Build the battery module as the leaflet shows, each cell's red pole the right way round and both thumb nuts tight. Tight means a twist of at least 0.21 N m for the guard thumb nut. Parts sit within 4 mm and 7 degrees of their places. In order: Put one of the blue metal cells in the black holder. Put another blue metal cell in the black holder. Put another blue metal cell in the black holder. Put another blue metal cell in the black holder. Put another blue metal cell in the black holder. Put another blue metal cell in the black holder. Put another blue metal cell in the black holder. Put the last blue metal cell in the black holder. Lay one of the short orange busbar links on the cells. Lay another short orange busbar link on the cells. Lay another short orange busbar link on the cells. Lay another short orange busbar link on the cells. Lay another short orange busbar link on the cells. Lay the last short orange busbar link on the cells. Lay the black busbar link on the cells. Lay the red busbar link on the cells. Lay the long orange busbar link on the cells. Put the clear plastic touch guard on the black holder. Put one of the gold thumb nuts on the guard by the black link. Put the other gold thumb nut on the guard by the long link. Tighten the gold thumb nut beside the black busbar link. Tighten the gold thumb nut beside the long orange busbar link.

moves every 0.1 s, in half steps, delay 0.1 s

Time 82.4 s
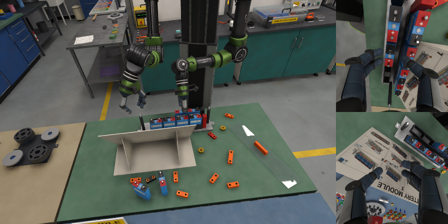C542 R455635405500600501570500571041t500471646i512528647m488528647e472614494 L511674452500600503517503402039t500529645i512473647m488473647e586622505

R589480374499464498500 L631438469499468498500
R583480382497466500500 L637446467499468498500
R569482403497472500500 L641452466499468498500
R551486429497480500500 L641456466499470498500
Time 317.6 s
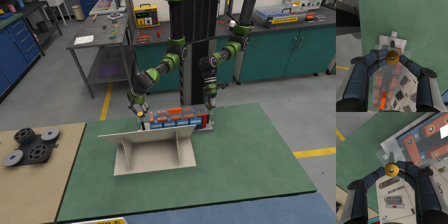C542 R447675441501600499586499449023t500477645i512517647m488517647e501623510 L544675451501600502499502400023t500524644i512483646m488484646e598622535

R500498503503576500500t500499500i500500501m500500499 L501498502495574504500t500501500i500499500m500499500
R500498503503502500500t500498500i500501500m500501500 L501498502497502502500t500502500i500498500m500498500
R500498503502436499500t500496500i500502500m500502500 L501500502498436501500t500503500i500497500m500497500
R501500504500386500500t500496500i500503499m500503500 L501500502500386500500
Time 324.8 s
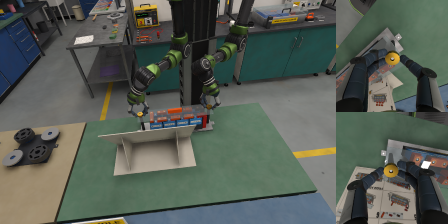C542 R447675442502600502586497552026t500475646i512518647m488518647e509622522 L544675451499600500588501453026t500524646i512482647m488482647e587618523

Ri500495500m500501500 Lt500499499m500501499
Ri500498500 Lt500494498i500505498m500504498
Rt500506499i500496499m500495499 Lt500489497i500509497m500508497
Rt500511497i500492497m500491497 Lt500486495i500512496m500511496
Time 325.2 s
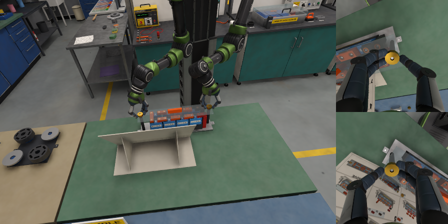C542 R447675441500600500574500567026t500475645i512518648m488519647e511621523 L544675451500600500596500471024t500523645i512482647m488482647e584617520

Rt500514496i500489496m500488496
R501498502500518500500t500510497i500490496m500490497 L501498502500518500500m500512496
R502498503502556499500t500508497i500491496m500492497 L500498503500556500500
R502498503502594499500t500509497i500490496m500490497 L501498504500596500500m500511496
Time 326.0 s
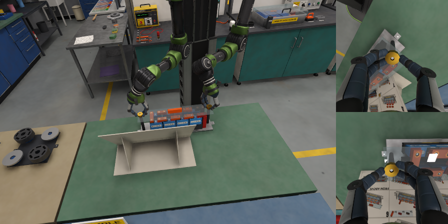C542 R447675441502600500600498499023t500477645i512516646m488517646e505622517 L544675451500600502549502413022t500523645i512483647m488484646e593620530

R500496503501654502500 L502496503496654501500
R500496503501642502500t500508498i500494498m500494498 L502496503494640502500t500491498i500507498m500506498
R500498503503604500500t500502500i500499500m500498500 L501498502494604502500t500498500i500502500m500501500
R500498503503548500500t500499500i500501500m500501500 L501498502497548502500t500501500i500499500m500499500
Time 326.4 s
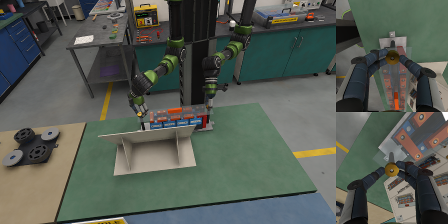C542 R447675441500600499572499431024t500477645i512517647m488518647e499623506 L544675451501600501478501403023t500524645i512483647m488484647e600622536

R500500503503474500500t500497500i500502500m500502500 L501498502498476501500t500502500i500498500m500498500
R500500503500414500500t500496500i500503500m500503500 L501500502500414500500t500503499i500497499m500497499
R501500502500372500500 L501500502500374500500t500503500i500496500m500496500
R502498503500354500500t500499500 L500498500497354500500t500503500i500497500m500497500
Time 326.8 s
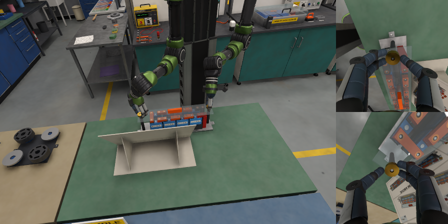C542 R447675441501600500587499451030t500473645i512521647m488520647e501623510 L544675451500600502502502400030t500527645i512479647m488481646e598622535

R502496503498346501500t500503499i500500499m500501499 L500496500497346500500t500501500i500495500m500495500
R500496503497346502500t500504501i500494500m500494500 L499496498496346498500t500496500i500506499m500505500
R500496503497348502500t500503501 L500496500498348497500i500506499m500505500
R498496501495360504500t500498501i500495500m500495500 L500496500500360497500t500496500i500506500
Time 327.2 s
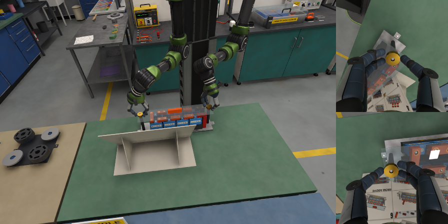C542 R447675441502600501596497529026t500475646i512517647m488518647e507622520 L544675451499600500573501432027t500525645i512481646m488481647e590619527

R497496500495394504500i500494500m500499500 L503496500500394497500t500496500i500505500m500501500
R497496500495440504500t500505499i500497499m500497499 L503496500500440497500t500499500i500499500m500501500
R498496501497508502500t500511497i500493497m500493497 L501498502502508499500t500495499i500504499m500504499
R500496503497568502500t500515496i500489495m500489496 L501498502500568500500t500491497i500508497m500509497
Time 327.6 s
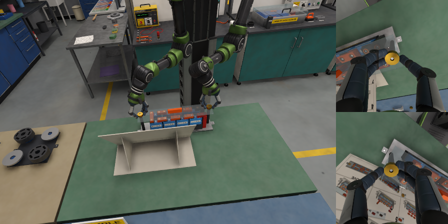C542 R447675441501600501576499565024t500476645i512517647m488517647e510621523 L544675451500600500595500468025t500523645i512481647m488482647e585617521

R500496503498614501500t500512496 L501500502500614500500t500488496i500512496m500511496
R498496501498638501500t500508497i500492497m500491497 L502498503500638500500t500493498i500509497m500507498
R498496501500650503500 L502498503497650500500i500508497
R498496501500654503500i500493498 L502498503497654500500i500507497
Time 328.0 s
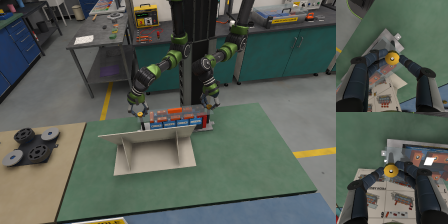C542 R447676441502600500600498508023t500476645i512515647m488516647e506622518 L544675451499600502557502418022t500522645i512483647m488484647e592620529

R498494501502656503500t500510497i500492497 L502498503496654501500i500508497
R498494501501654502500t500509498i500493498 L501498502497652502500t500493498i500507498m500506498
R497494502501622502500t500504499i500497499m500496499 L501496502496620501500t500497499i500503499m500502499
R498494504501576502500t500499500i500501500m500501500 L500496500497576502500t500501500i500499500m500499500
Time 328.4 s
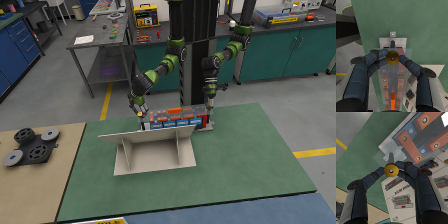C542 R447675441501600499576499435023t500476645i512516647m488517647e500623507 L544675451500600502482502402023t500523645i512483646m488484647e599622536

R500496503503504500500t500498500i500502500m500501500 L501496502497504502500t500502500i500498500m500498500
R500496503502436499500t500496500i500502499m500502499 L501498502498436501500t500503500i500497500m500497500
R501498502500384500500t500496500i500502499m500502499 L502498503500386500500t500504500i500497500m500496500
R501498502500358500500t500499500 L501498502500358500500m500497500
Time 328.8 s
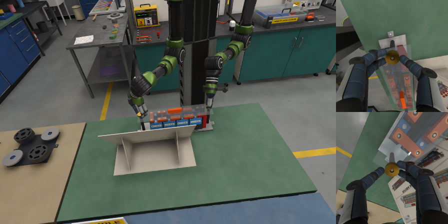C542 R447675441501600500583499445030t500473645i512520647m488520647e500623508 L544675451500600501495501400029t500526645i512479647m488480647e599622536

R502498503498348501500t500503500i500501500 L500498500499348498500
R502498503498344501500t500501501m500497500 L500498500498344497500t500498501i500503500m500503500
R500498503497346502500t500504501m500495500 L500498500498348497500t500496501i500505500m500505500
R498496501497352502500t500504500m500495500 L502496499499352496500t500496500i500505500m500505500
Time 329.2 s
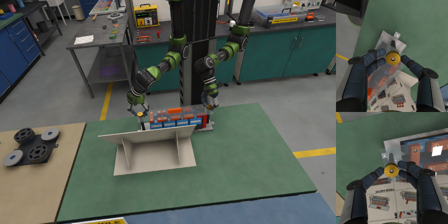C542 R447676441502600501598498521029t500474646i512520647m488519647e506622519 L544675451498600501568501426029t500526646i512480647m488481647e590620528

R497494500495380504500t500500499m500495500 L503496500500378497500t500499500i500505500m500506500
R498494501495420504500t500502500i500499500m500499500 L503496500500418497500i500506500m500503500
R498496501495482504500t500506498i500495498m500496498 L504496502500482497500t500498499i500501499m500502499
R501496504497544502500t500511497i500491498m500492497 L504498502500546500500t500493498i500504498m500506498
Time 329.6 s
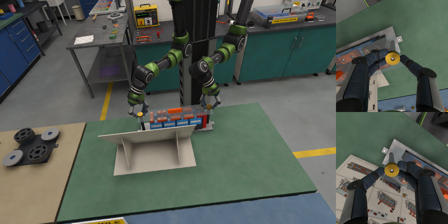C542 R447675441501600501575499566025t500477645i512519646m488518647e510621523 L544675451499600500595500469025t500525646i512484647m488482648e585617521

R501498502498596501500t500513496i500490497m500489496 L501498502500598500500t500488496i500508496m500510496
R501496502498630501500t500510497i500494498m500491497 L502498503500632500500t500487496i500511496m500512496
R501496502498646501500t500508498i500496499m500492498 L502498503499648498500
R500496503500654503500t500509498 L502496503497654500500m500511496
